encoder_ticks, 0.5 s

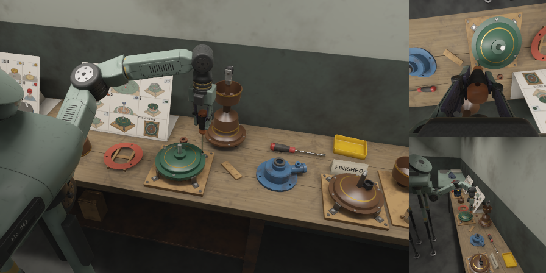R joints -8 115 84 82 66 98 -72, 663 -325 229, 0 0 -100, 9 100 0, 30. Torso joints 594. Base. Camera -224 -529 934, 74 16 -65, 22 -98 1
1952,3355,3006,2985,2795,3169,1233,30,594,0,0,2048

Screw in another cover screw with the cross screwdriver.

1957,3352,3013,2984,2799,3164,485,21,595,0,0,2048
